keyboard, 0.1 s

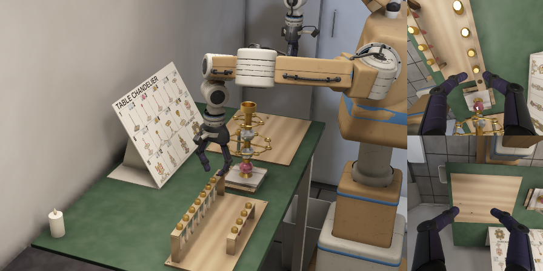R 308 670 1862, 0 100 0, -36 0 -93, 60, tips 0 -39 146, 0 38 147. L 31 805 1370, 0 100 0, -83 1 56, 28, tips 0 22 146, 0 -22 147. Base. Camera 934, 0 45 89, 100 0 0

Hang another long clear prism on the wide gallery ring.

L> a1 f4 x1
